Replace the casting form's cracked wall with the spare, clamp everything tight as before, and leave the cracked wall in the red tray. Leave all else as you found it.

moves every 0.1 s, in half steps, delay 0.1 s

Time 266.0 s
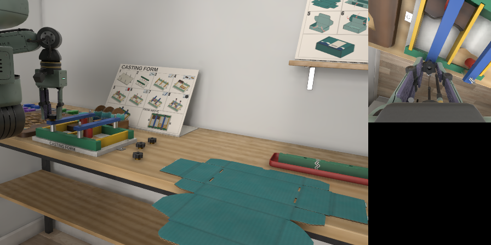C513 R392554503500600500598500478031e310515474

R498500501500618500500e499500498
R498500501500616500500e499500498
R498500501500616500500e500502500
R498500501500618500500e498502501
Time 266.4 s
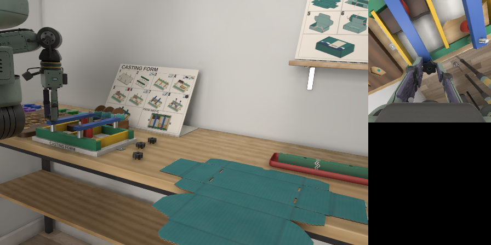C513 R392554503500600500548500412031e310515474

R498500501500616500500e500500500
R500500503500618500500e499498498
R500500503500620500500e499500498
R500500503500618500500e499498498
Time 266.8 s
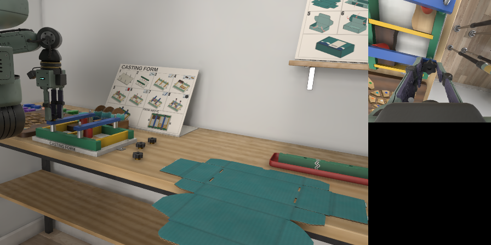C513 R392554502500600500465500406031e310515474

R501500502500618500500e498502501
R501500502500618500500e498502501
R501500502500618500500e497502500
R501500502500616500500e499498498
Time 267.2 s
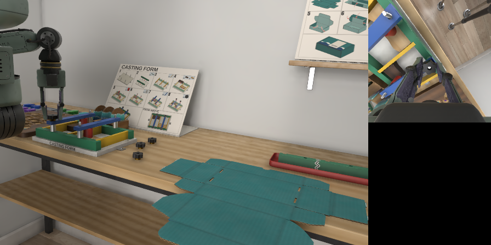C513 R392554502500600500406500466031e310515474

R501500502499618498500e499500498
R501500502499618498500e500506503
R501500502500614500500e499532521
R501500502500600500500
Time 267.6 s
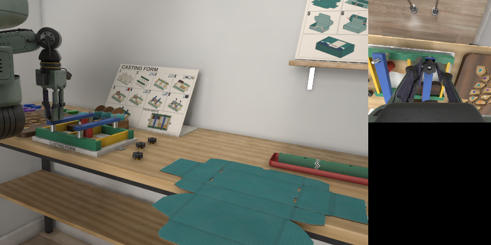C513 R392554503500600500412500547031e310516474

R501500502499574498500e505546534
R500500500499544498500
hold
hold
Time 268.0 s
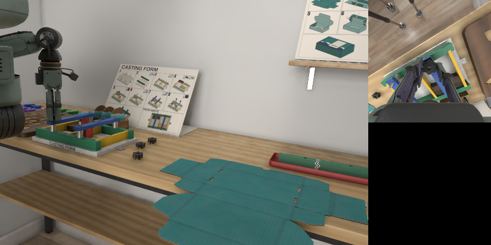C513 R392554503500600500449500586032e311524479

hold
R500500500500498500511
R500500500500486500500
R500500500500456500500e497472480
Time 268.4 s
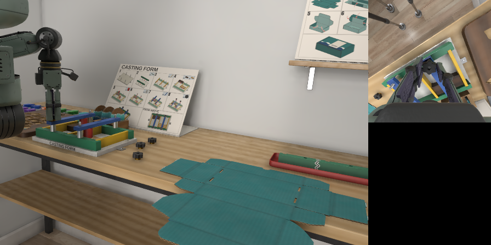C513 R392554503500600500446500584037e310523479

R502500499500428500500
R502498499500414500500e497442460
R500498500500410500500
R498500501500412500500e502442456
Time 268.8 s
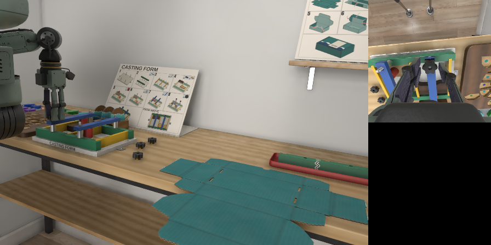C513 R392554503500600500412500548042e310516474

R500500500500418500500e501460469
R500500500500446500500
R500500500500480500500
hold
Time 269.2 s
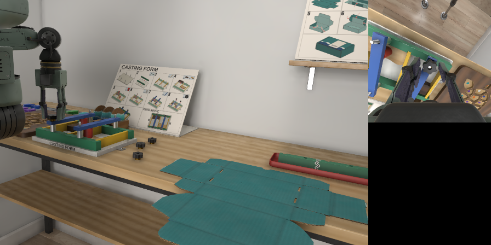C513 R392554503500600500400500502042e310507467

hold
R500500500500500500460
R500500500500500500460
R500500500500500500460
R500500500500500500463
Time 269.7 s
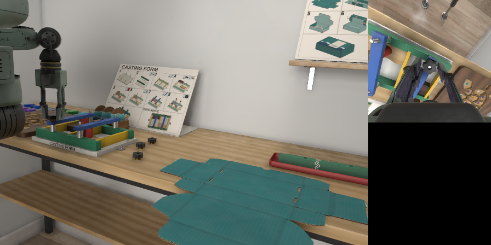C513 R392554503500600500400500502032e310507467

hold
hold
hold
hold
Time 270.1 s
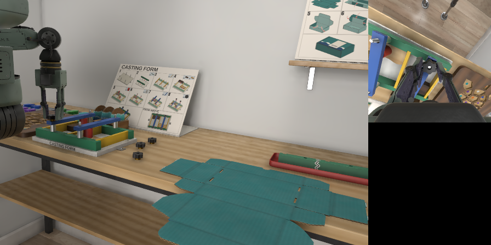C513 R392554503500600500400500501031e310507467

R502500499500506500500
R502500499499532498500
R500500500499562498500e496544531
R500500500500574500500
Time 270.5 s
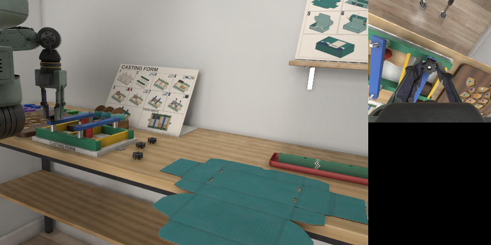C513 R392554503500600500402500521032e310511470

R502500499500570500500e499544531
R499500498500544500500
R499500498500520500500
R499500498
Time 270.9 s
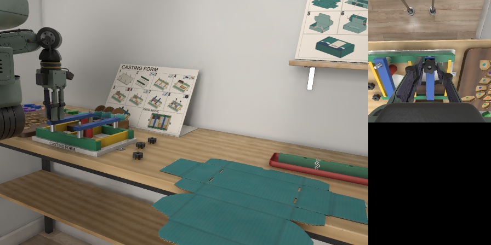C513 R392554503500600500413500549032e310516474

hold
R499496498500506500516
R500480500
R506462498500504500500
R532458499500494500500e527456515
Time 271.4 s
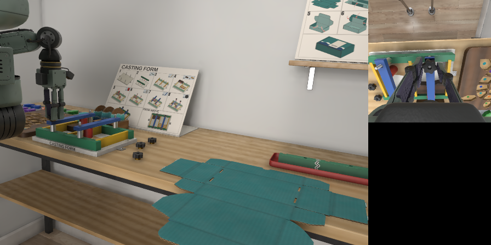C513 R392551503500600500414500551039e311515475

R560468500500482500500e545438526
R586482500500468500500e562444548
R601494501500454500500e577470577
R611498501500440500500e587474582
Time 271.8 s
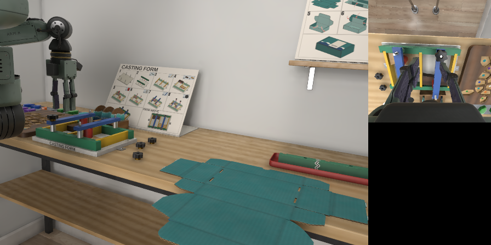C513 R403545503500600500408500540048e319506480

R610500499500432500500e592476571
R612500498500424497500e599486570
R610502499500424497500e602502571
R608510500500424500500e605512568
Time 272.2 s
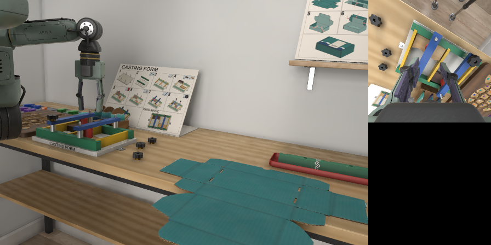C513 R427545503499600500400499493048e339501497

R607522499500422500500e607524564
R596544500502426499500e595538556
R587562499502430499500e583534543
R580572499500440497500e575542536
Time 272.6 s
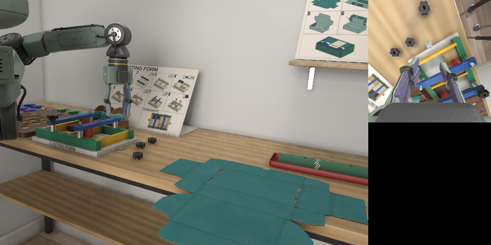C513 R449550503499600500419499441048e361505511

R574572499500452497500e569538528
R561562501502468499500
R541542501502480499500
R520522500
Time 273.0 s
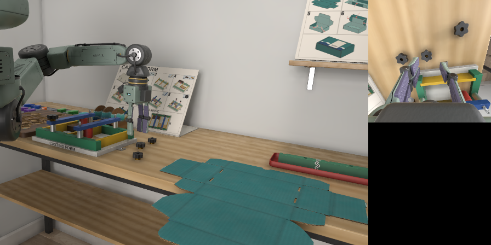C513 R465564503499600500444499417048e376511516

hold
hold
hold
R500516500
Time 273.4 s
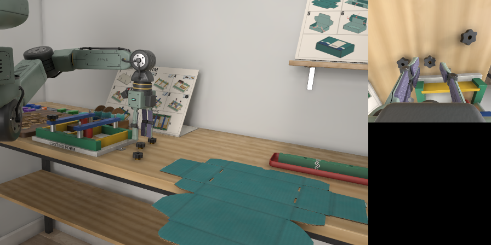C513 R467567502500600500448500415048e378512517

R500532500
R500538500
R499534498e498510504
R499522498
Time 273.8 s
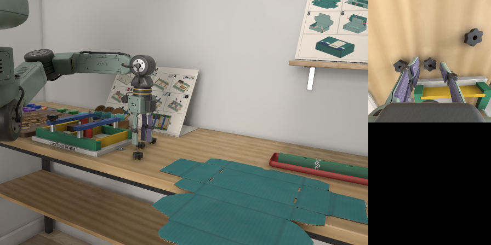C513 R467572503500600500448500415048e378515518

hold
hold
hold
R500500500500500500460
R500500500500500500460
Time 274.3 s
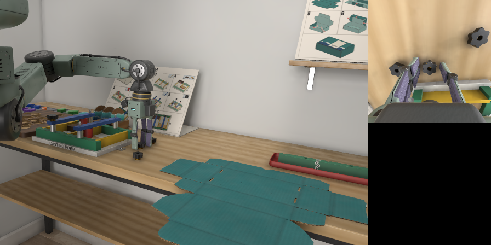C513 R467575502500600500448500415048e378516518

R500500500500500500460
R500500500500500500460
R500500500500500500465
hold
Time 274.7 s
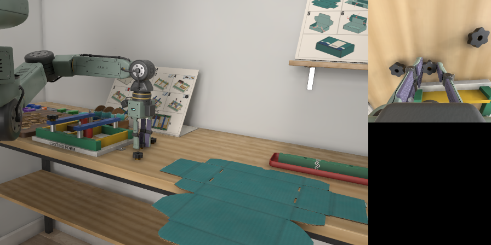C513 R467575502500600500448500415032e378516518

hold
hold
R500490500
R500472500500498500500
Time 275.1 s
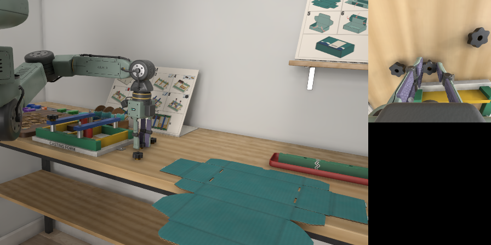C513 R467574502500600500448500415031e378516518

R497458502500478500500
R495454506500446500500e494488495
R490456510500418500500e490484493
R485458514498404501500e486480491
